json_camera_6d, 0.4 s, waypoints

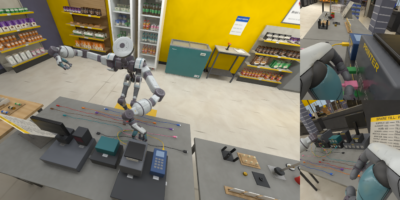R -884 -359 1284, 70 49 51, 6 68 -73, 8, tips 24 38 133, 26 78 136, 9 55 93. L -85 355 934, -7 100 3, -100 -7 3, 3, tips 24 -41 134, 27 -72 136, 9 -56 79. Base. Camera 1013, 9 -74 -67
{"right": {"position": [-0.884, -0.359, 1.284], "rotation": [0.708, -0.548, -0.445, 0.062, 0.676, -0.734], "gripper": 0.008, "thumb": [0.024, 0.038, 0.133], "index": [0.026, 0.078, 0.136], "middle": [0.009, 0.055, 0.093]}, "left": {"position": [-0.085, 0.355, 0.934], "rotation": [-0.032, 0.031, -0.999, -0.997, -0.073, 0.029], "gripper": 0.003, "thumb": [0.024, -0.041, 0.134], "index": [0.027, -0.072, 0.136], "middle": [0.009, -0.056, 0.079]}, "base": [0.000, 0.000, 0.000]}

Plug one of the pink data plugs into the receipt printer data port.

{"right": {"position": [-0.884, -0.358, 1.283], "rotation": [0.708, -0.548, -0.446, 0.062, 0.677, -0.733], "gripper": 0.008, "thumb": [0.024, 0.038, 0.133], "index": [0.026, 0.078, 0.136], "middle": [0.009, 0.055, 0.093]}, "left": {"position": [-0.083, 0.350, 0.945], "rotation": [-0.035, 0.033, -0.999, -0.996, -0.080, 0.032], "gripper": 0.000, "thumb": [0.029, -0.067, 0.119], "index": [0.032, -0.048, 0.121], "middle": [0.009, -0.056, 0.079]}, "base": [0.000, 0.000, 0.000]}
